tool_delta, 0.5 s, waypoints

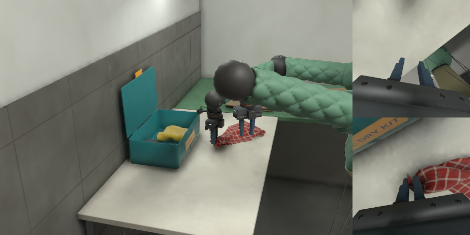R 159 810 1731, 0 100 0, 46 0 89, 12. L 280 693 1553, 0 100 0, 96 0 28, 34. Base. Camera 855, -1 37 93, 100 3 0

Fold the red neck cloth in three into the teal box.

R500492505501500501520 L498503501500500498500 B500500500
